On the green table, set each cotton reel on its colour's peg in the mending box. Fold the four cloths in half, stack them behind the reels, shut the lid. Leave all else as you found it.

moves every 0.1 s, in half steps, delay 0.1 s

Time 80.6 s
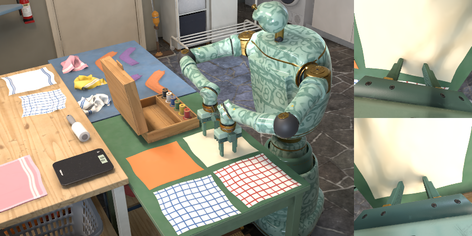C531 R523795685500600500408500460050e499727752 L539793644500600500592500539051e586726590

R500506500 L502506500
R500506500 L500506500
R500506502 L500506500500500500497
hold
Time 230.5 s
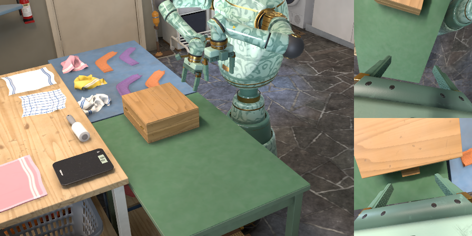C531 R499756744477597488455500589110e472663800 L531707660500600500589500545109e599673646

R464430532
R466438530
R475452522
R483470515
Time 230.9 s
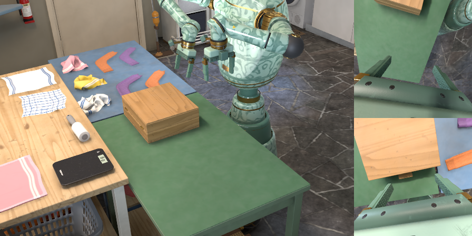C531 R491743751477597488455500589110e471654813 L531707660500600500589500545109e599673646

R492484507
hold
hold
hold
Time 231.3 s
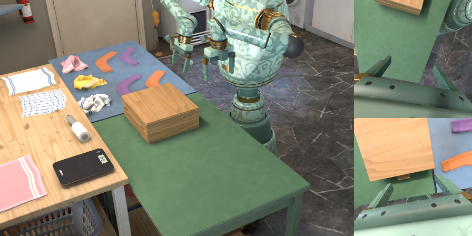C531 R490740752477597488455500589110e471653815 L531707660500600500589500545109e599673646

hold
hold
hold
hold
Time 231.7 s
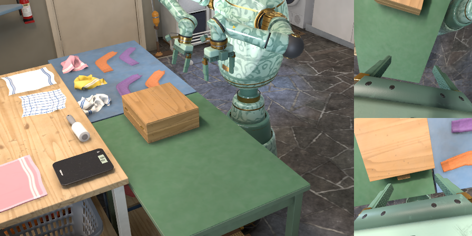C531 R490740752477597488455500589110e471653814 L531707660500600500589500545109e599673646

hold
hold
hold
hold
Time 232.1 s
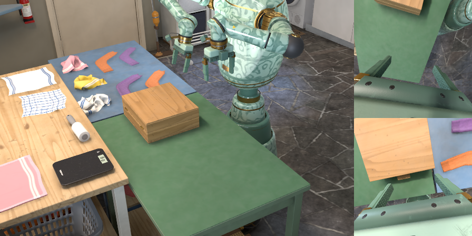C531 R490740752477597488455500589110e471653814 L531707660500600500589500545109e599673646

done
